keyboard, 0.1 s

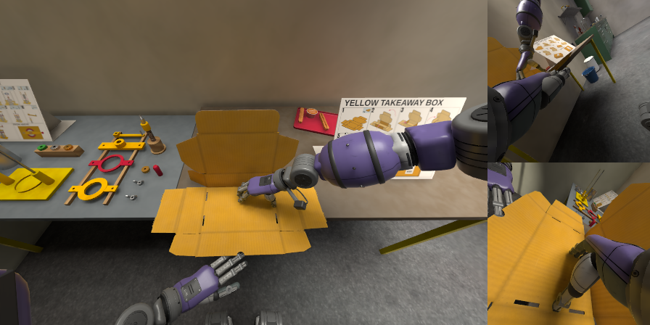R 46 525 264, -3 100 2, -98 -4 20, 96, tips 14 -13 122, 21 106 124, 4 108 125, -13 107 121. L -69 597 44, 33 92 23, -76 40 -52, 29, tips 55 -104 74, 26 -143 97, 4 -153 102, -18 -143 99. Base. Head -1 50. Camera 1320, 0 76 65, 100 0 0

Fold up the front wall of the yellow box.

R> x6 L> d7 r9
